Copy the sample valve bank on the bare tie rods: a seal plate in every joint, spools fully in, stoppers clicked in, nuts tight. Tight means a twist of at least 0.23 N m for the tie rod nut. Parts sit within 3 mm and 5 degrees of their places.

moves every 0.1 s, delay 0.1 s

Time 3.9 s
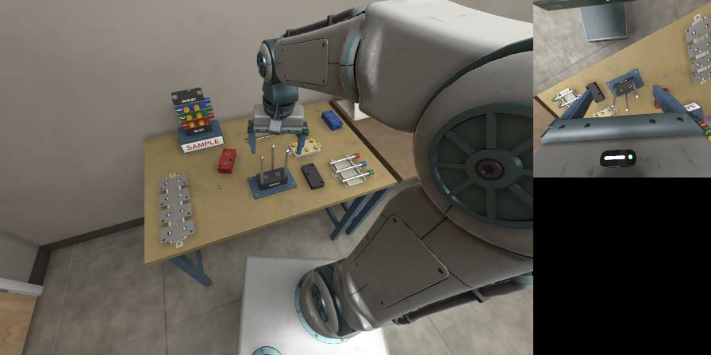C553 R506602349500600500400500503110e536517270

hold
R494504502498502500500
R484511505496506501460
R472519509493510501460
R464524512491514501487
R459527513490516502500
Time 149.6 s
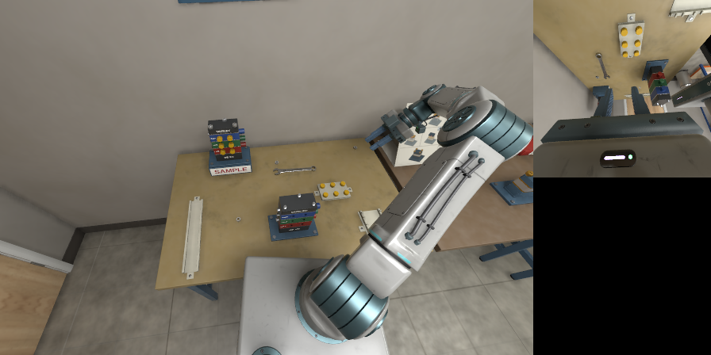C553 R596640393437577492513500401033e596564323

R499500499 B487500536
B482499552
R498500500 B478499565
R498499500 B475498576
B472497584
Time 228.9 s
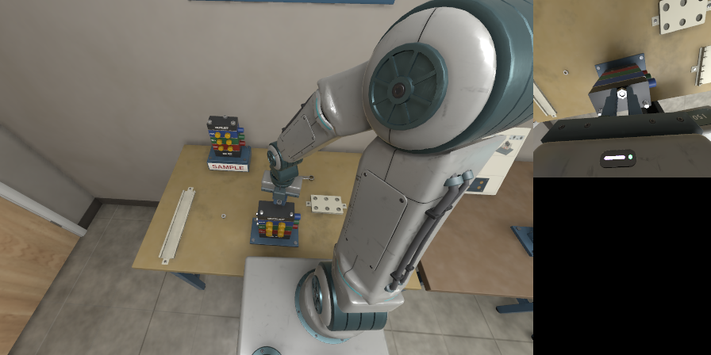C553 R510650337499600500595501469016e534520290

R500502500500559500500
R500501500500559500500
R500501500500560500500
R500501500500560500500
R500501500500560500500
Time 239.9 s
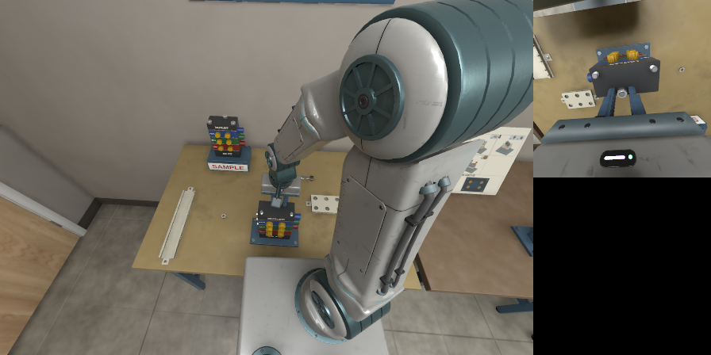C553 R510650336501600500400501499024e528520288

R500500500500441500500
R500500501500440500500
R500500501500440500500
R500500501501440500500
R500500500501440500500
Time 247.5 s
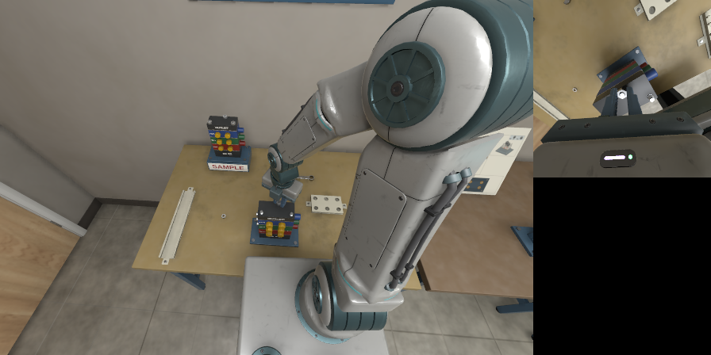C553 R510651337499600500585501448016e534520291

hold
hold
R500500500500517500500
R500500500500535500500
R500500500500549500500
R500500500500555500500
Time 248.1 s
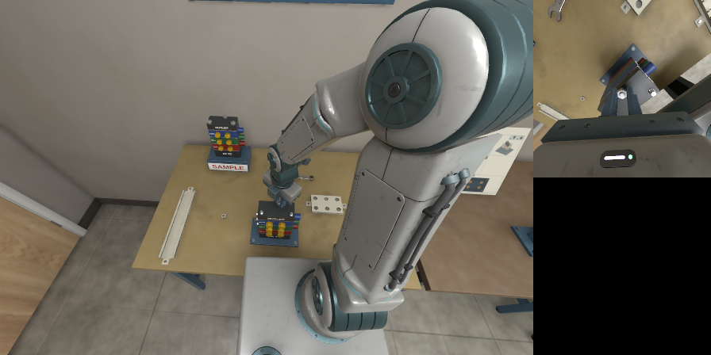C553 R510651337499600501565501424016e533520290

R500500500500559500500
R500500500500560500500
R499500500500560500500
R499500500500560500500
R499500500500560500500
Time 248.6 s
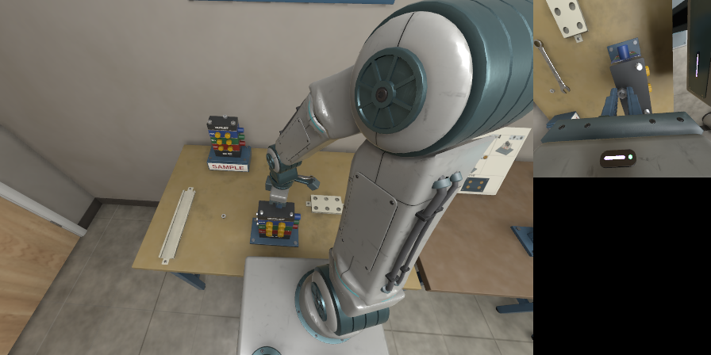C553 R510651336501600501467501406016e531520289

R499500500500560500500
R499500500500560500500e492500497
R499500501500560500500
R499500501500560500500
R499500501500560500500
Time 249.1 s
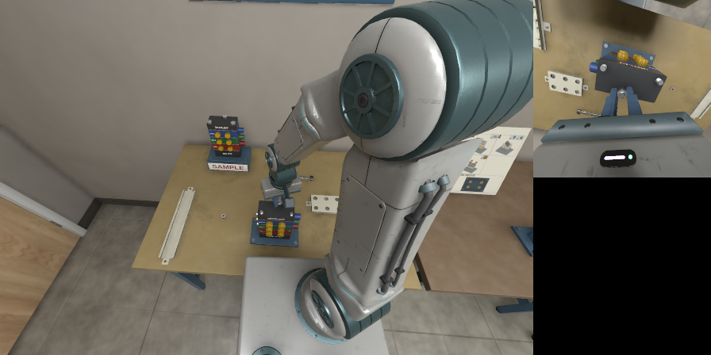C553 R510651336501600500401501484016e528520289

R499500501500560500500
R499500501500560500500
R499500501500560500500
R499500501500560500500
R500500501500560500500
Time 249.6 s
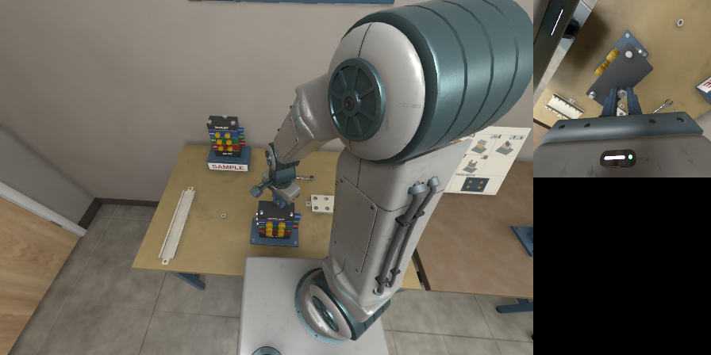C553 R509651336501600499439501579016e525520288

R500500501500560500500
R500500501500560500500
R500500501500560500500
R500500501500560500500
R500500501499558500500
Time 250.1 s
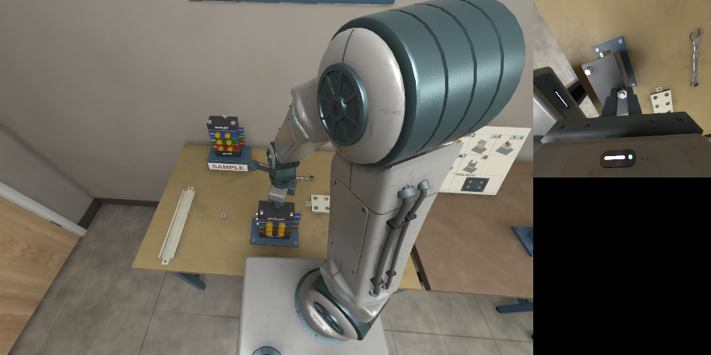C553 R509651337500600499540501592016e523520287

R500500501499549500500
R500500500500537500510
R500500500500521500508
hold
hold
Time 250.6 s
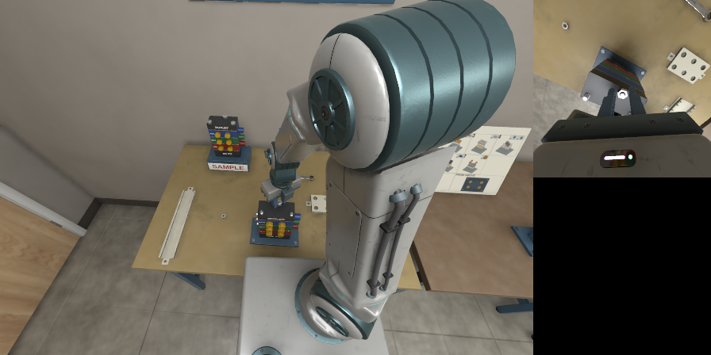C553 R510651337499600500588501548024e521521286

hold
hold
R500500500500484500500
R500500500500467500500
R500500500500454500500
R500500499500447500500
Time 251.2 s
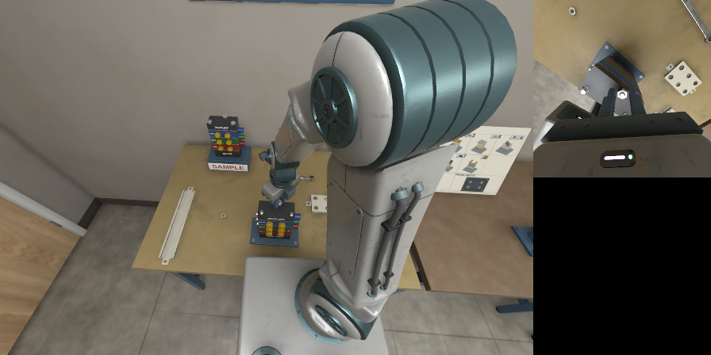C553 R510651337499600499575501566024e522521287

R500500499500443500500
R500500499500443500500
R500500500500443500500
R500500500500443500500
R501500500500443500500
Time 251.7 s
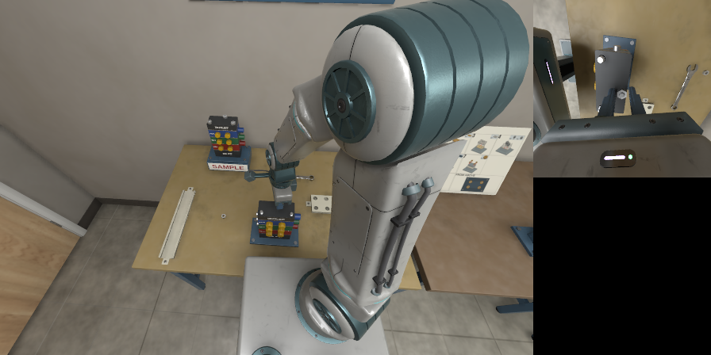C553 R509651337501600499477501597024e524520288

R501500499500443500500
R501500499500442500500
R500500500500442500500
R500500500500443500500
R501499500500443500500
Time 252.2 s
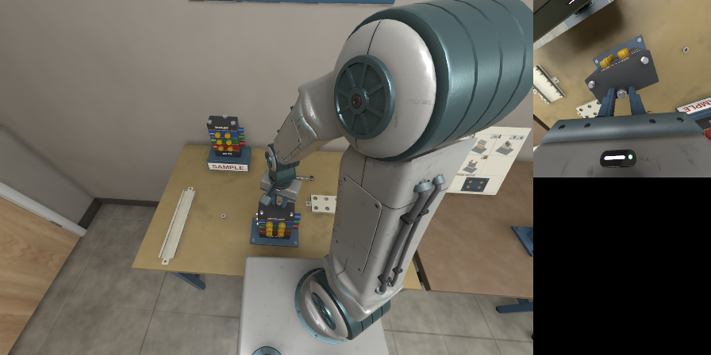C553 R510651336501600500405501531024e527520289

R501499500500443500500
R501500500500443500500
R500500501500443500500
R500500501500443500500
R500500500501443500500
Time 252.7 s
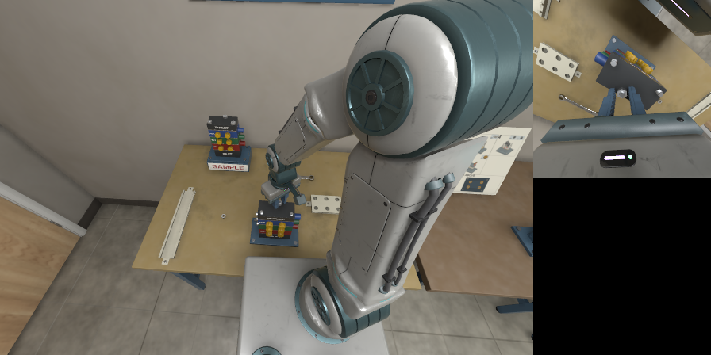C553 R510651337501600500424501435024e529520289

R501500500501444500500
R501500500500452500500
R500500501500464500476
R500500500500480500500
hold
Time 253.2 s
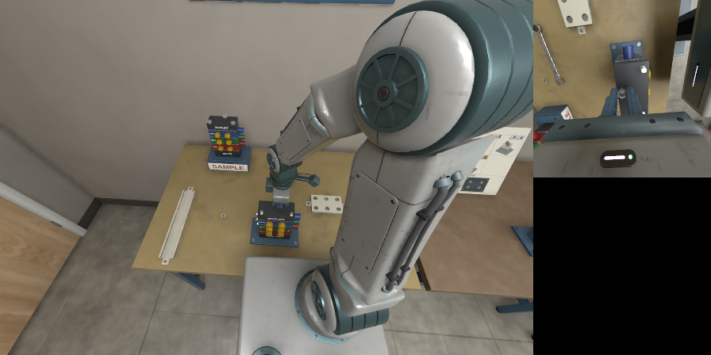C553 R510651336500600501495501400016e531520289

hold
hold
hold
R500500500500516500500
R500500500500533500500
R500500500500546500500
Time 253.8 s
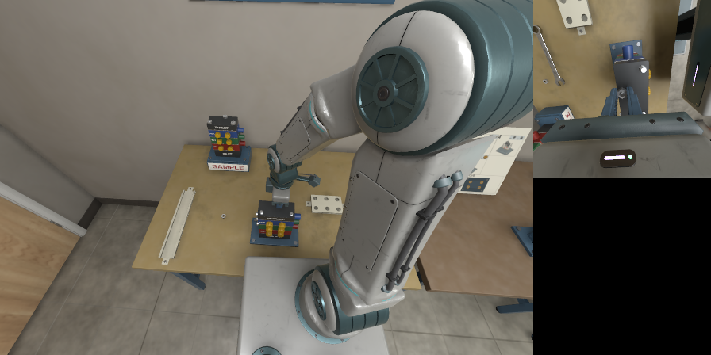C553 R510651337500600501483501401016e531520290

R500500500500553500500
R500500500500557500500
R500500500500557500500
R499500500500557500500
R499500500500557500500e491500499
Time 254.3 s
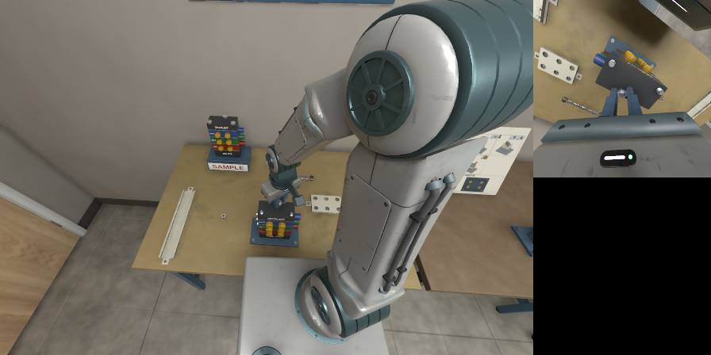C553 R510651336501600501410501456016e529520289

R499500500500558500500
R499500500499557500500
R499500500499557500500
R499500500500557500500
R499500501500558500500
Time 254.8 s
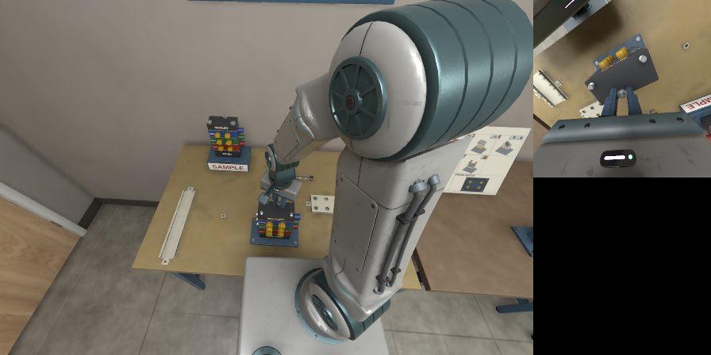C553 R510651336501600499416502554016e526520289

R499500501500558500500
R499500501500557500500
R499500501500557500500
R499500501500557500500
R499500501500558501500
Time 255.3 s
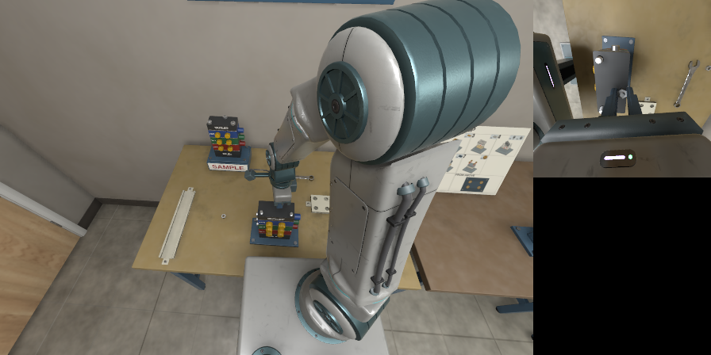C553 R510651337500600499502501600016e523521288

R499500501500558501500
R500500501500556500500
R500500501500548500500
R500500501500538500500
R500500500500523500500
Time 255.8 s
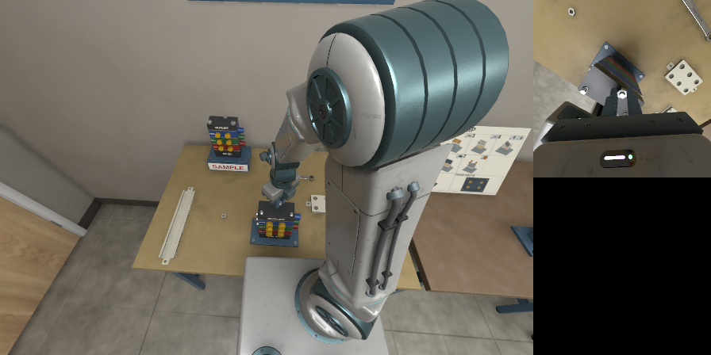C553 R510651337499600499580501560016e521521287

hold
hold
hold
R499500500500503501512
hold
R500500500
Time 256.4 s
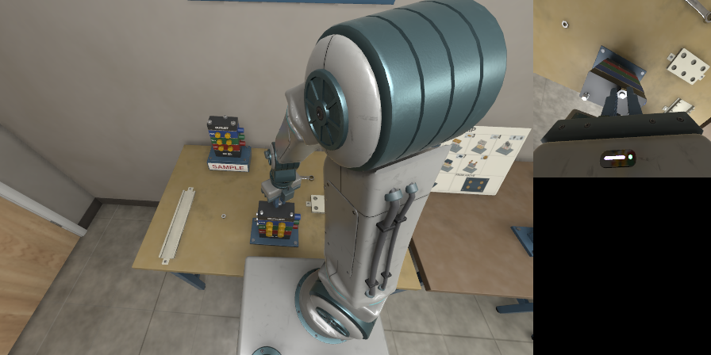C553 R510651337499600500587501550016e520521287

hold
R501493500
R501480501
R509474508500500499500
R524477521
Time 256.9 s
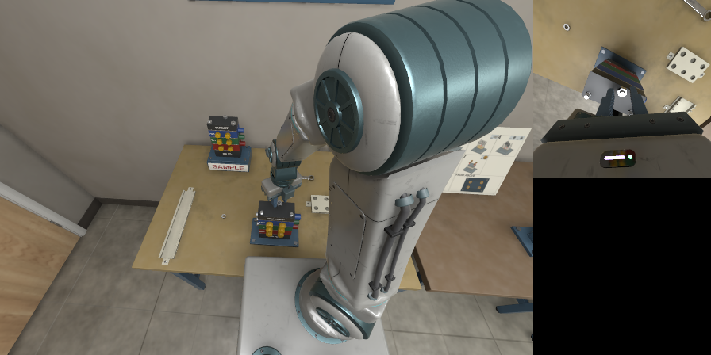C553 R510648337499600500588501548028e524520284

R535483533500500499500
R540487538
R540488537
R539488536
R536489534
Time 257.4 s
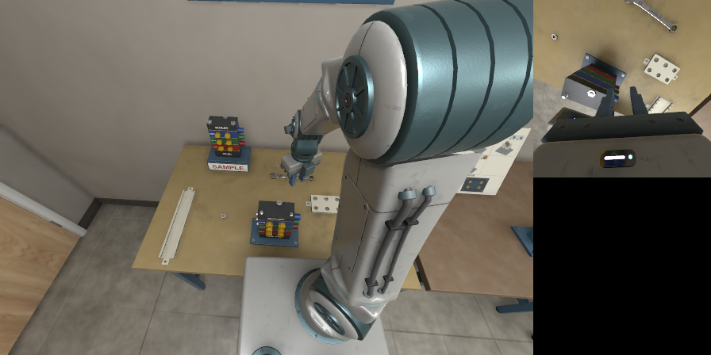C553 R526639352500600500588501548028e526520288

R531490529
R524493522
R517495515500500500500
R510497509500500501500
hold
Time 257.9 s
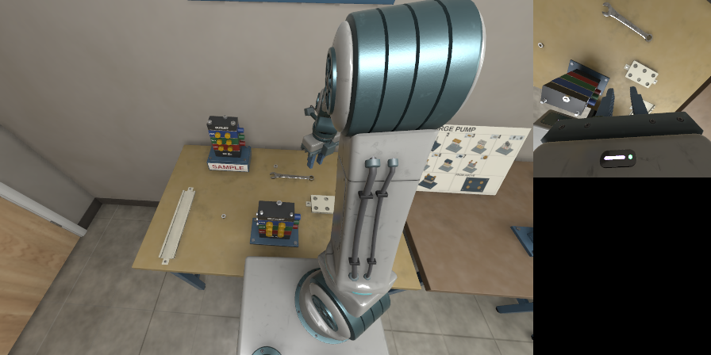C553 R541634365499600499588501548028e526523297

hold
hold
hold
B499500503
B498500513
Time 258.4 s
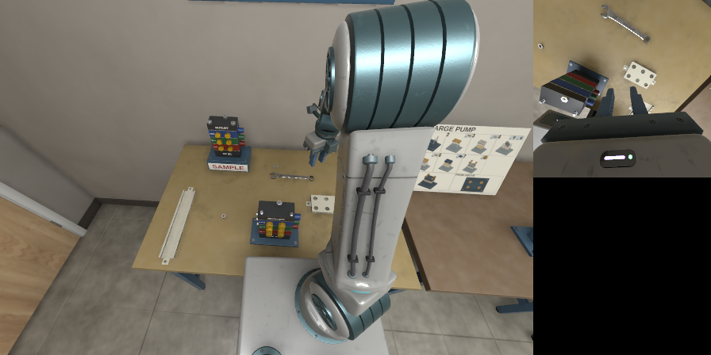C553 R542634366499600499588501548028e526523297

R500500500 B495500529
R499500500 B492500546
B489499559
B488499568
R499499500 B487499574
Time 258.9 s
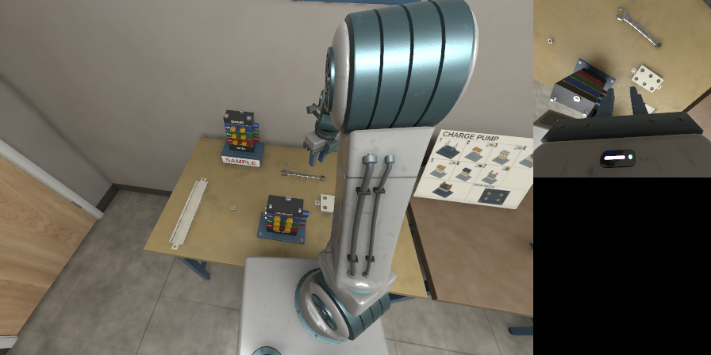C553 R541634367499600499588502548028e526523297

B486499577
B486499578
B487499574
B488499567
B490499557
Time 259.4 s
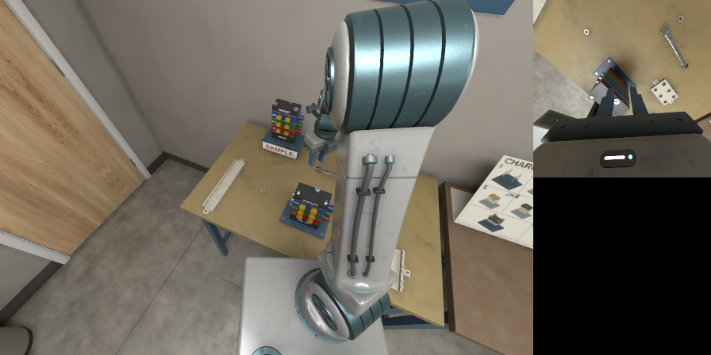C553 R541634367499600499588501548028e526523298

R501500500 B492499544
B495500529
B497500514
R502500500
hold
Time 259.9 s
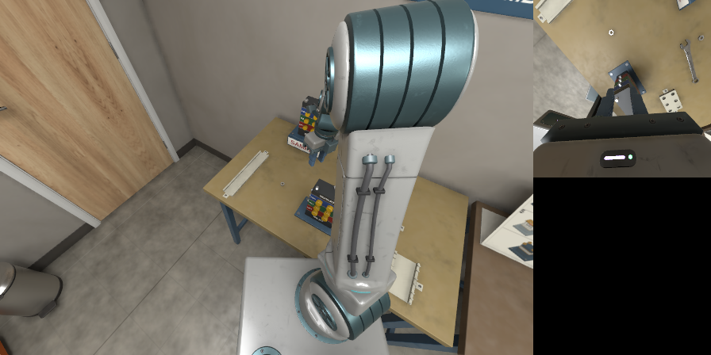C553 R541634367499600499588501548028e526523298

hold
hold
R507506506500492499500
R514513513501483499503
R521520520501474499500
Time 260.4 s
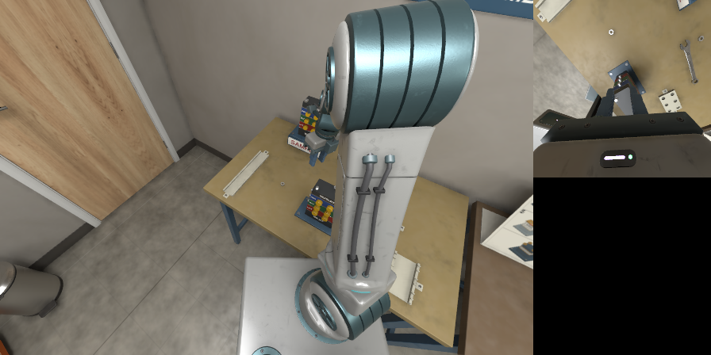C553 R542634367499600499586501551028e526523299

R525523524501468500500
R528524525500465500500
R528525526500465500500
R528525525501465500500
R528525525501465500500
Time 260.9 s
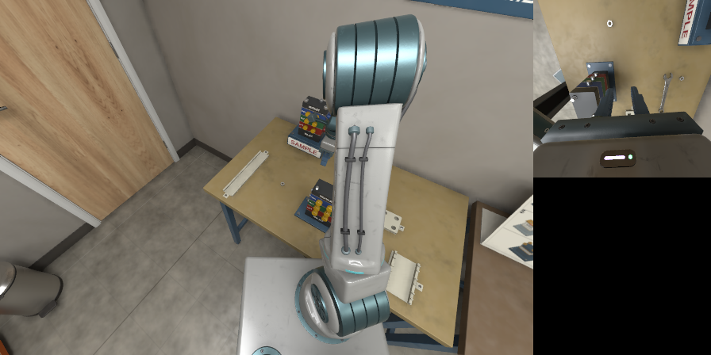C553 R555646379500600499546501589031e530531316

R528524525501465500500
R527525526501465500500
R527525525501465499500
R528525525501466499500
R528524525500466500500
